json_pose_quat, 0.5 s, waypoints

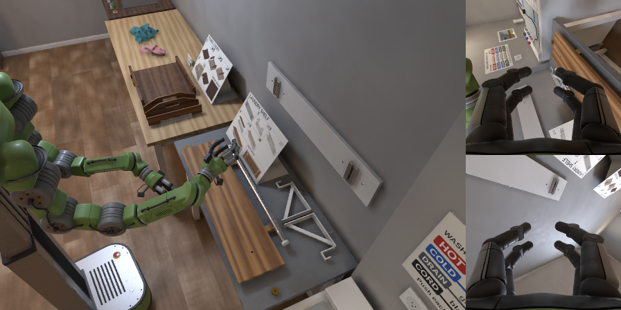R 713 -281 1261, 88 46 7, -41 84 -37, 38, tips 18 -27 147, 18 27 147, -18 27 147, -18 -27 147. L 477 -251 1051, 38 -87 -32, 11 38 -92, 38, tips 18 27 147, 18 -27 146, -18 -27 146, -18 27 146. Base. Camera 252 -1013 2144, 37 57 -74, 84 -54 0
{"right": {"position": [0.713, -0.281, 1.261], "rotation": [0.731, -0.283, 0.620, 0.037], "gripper": 0.038, "thumb": [0.018, -0.027, 0.147], "index": [0.018, 0.027, 0.147], "middle": [-0.018, 0.027, 0.147], "ring": [-0.018, -0.027, 0.147]}, "left": {"position": [0.477, -0.251, 1.051], "rotation": [0.191, -0.064, 0.809, -0.553], "gripper": 0.038, "thumb": [0.018, 0.027, 0.147], "index": [0.018, -0.027, 0.146], "middle": [-0.018, -0.027, 0.146], "ring": [-0.018, 0.027, 0.146]}, "base": [0.000, 0.000, 0.000]}

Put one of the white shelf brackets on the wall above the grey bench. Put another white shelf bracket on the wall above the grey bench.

{"right": {"position": [0.672, -0.281, 1.153], "rotation": [0.551, -0.524, 0.649, 0.024]}, "left": {"position": [0.510, -0.211, 1.047], "rotation": [0.344, 0.350, 0.813, -0.312]}}
